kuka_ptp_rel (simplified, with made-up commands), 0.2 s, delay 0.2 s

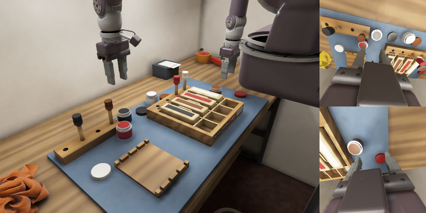R joints 25 36 44 96 0 3 -25, 342 -318 918, 1 0 -100, 0 -100 0, 70. L joints -3 46 23 73 1 38 3, 530 166 1007, 0 -1 -100, 1 -100 1, 43. Torso joints 867. Base. Camera -7 579 1276, 56 -66 -50, -77 -64 -2

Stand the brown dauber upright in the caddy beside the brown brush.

R: PTP_REL {A1 0.02, A2 -0.05, A3 0.05, A4 0.06, A5 -0.09, A6 -0.07, A7 0.07}
L: PTP_REL {A1 0.89, A2 2.48, A3 0.18, A4 -1.58, A5 0.00, A6 -1.10, A7 -0.89}
